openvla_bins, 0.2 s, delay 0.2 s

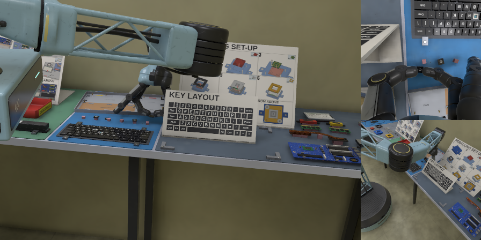R -100 -16 1365, -13 98 13, -98 -14 10, 9, tips 0 -19 158, 30 115 165, 0 13 160, -30 119 161. Camera 501, 6 -93 -35

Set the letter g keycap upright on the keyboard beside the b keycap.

126 117 123 149 116 116 0 128 128 128 128 129 127 128 128 128 128 128 128
